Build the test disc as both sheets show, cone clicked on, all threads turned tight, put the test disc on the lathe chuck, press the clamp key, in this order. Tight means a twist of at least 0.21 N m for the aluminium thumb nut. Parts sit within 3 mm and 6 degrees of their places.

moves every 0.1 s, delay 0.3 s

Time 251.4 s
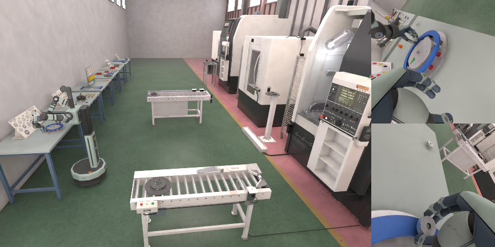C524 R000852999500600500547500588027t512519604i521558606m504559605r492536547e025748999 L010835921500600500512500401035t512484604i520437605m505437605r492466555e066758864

R501500501499443500500i499500500m501500501r500499505
R500501501499444500500m500499500r500499504
R500500501499448500500m500499500r500499504
R500499501500453500500i500499500r500500502
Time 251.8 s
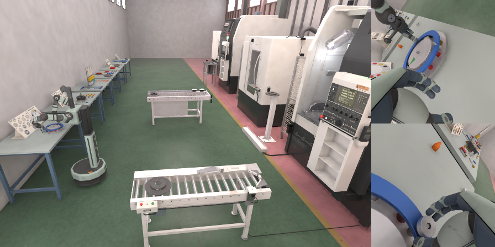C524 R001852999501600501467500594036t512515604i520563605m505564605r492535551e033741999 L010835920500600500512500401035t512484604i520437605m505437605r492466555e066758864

R500500501500458501500
R500500501499463501500
R501499501499466500500
R501499501500467500500
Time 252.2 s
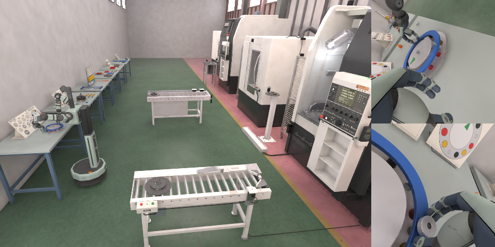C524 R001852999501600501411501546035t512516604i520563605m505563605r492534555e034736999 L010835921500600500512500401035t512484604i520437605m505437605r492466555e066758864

R501500500500467500500e512508566
R501500500500466500500e511508546
R500499500500465500500e506505523
R500499499500461500500e504507518
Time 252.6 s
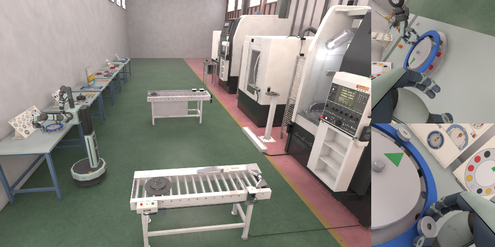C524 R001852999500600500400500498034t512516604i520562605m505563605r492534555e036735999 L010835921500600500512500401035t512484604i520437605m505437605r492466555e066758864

R500499499500452500500
R501499500499445501500
R501499501499442501500
R501500501500442500500
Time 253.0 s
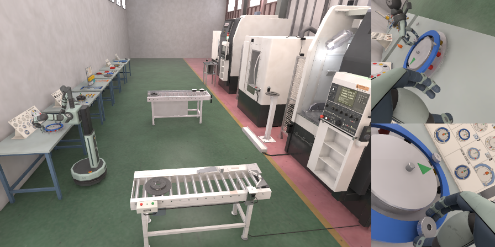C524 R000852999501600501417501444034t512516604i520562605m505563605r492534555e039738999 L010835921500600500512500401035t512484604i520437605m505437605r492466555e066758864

R501499500500443499500
R502499499500443499500
R502499500500443500500
R502500500500443500500
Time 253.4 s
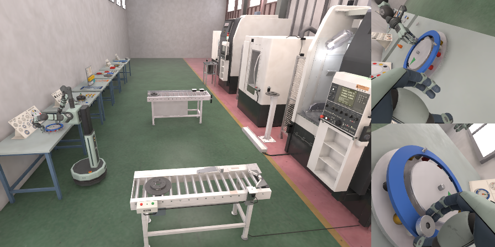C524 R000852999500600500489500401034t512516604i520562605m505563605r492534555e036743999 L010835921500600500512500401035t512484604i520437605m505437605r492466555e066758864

R502500500500443499500
R502500500500443499500
R502500499500443500500
R502499499500448500500
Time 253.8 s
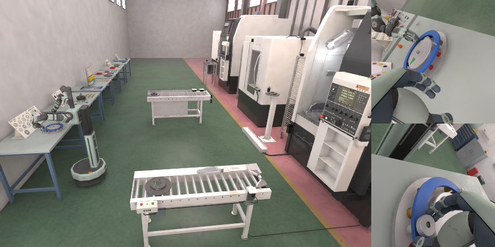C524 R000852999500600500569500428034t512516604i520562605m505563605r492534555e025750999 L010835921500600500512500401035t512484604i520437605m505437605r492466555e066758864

R502499500500457500500
R501500500500471500500
R501500501500486500500
hold
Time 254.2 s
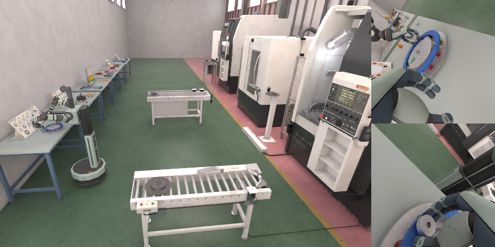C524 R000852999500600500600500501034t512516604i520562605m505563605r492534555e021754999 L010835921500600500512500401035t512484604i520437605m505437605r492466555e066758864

R501500502
hold
R501499500500501500500t500503500i500497500m500497500
R501499501500502500500t500506500i500495500m500493500
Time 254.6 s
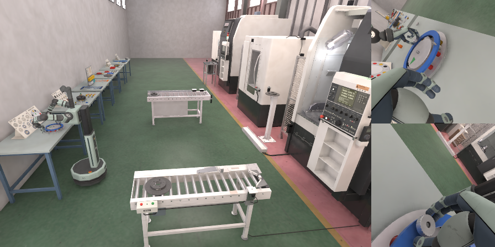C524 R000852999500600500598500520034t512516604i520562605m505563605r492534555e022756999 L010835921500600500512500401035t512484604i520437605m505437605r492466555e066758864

R502499501500502501500t500509500i500495500m500495500
R502500501500502501500t500504500i500497500m500495500
R501500501t500501500m500498500
R501500501500501500500t501510497i499494498m500495498r500500499
